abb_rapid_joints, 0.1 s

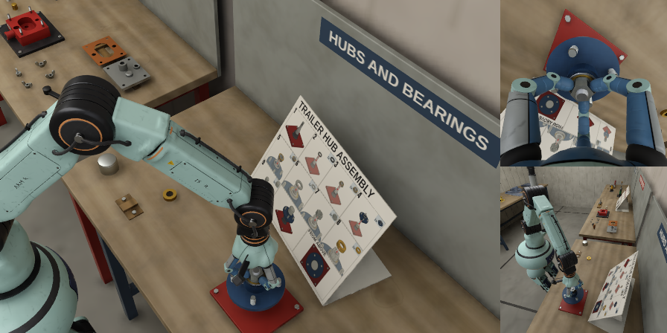R joints 38 35 95 4 45 -132, 414 -331 119, 1 -1 -100, -2 100 -1, 27, tips 0 -25 133, 17 9 133, -17 10 132. Torso joints 309. Base. Camera 1 -876 1242, 40 54 -75, 80 -60 -1
MoveAbsJ [38.2,34.8,95.4,4.5,45.3,-132.5], vmax, fine, tool0;
g_MoveTo 26.6;
Set_thumb [0.0,-24.9,132.6];
Set_index [17.2,9.4,133.3];
Set_middle [-16.7,10.0,132.5];
Set_torso [309.4];
Set_base [0.0,0.0,0.0];

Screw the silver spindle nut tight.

MoveAbsJ [38.2,35.0,95.1,4.4,45.5,-120.3], vmax, fine, tool0;
g_MoveTo 10.9;
Set_thumb [0.0,-20.9,131.6];
Set_index [12.2,6.4,130.3];
Set_middle [-12.7,7.0,130.5];
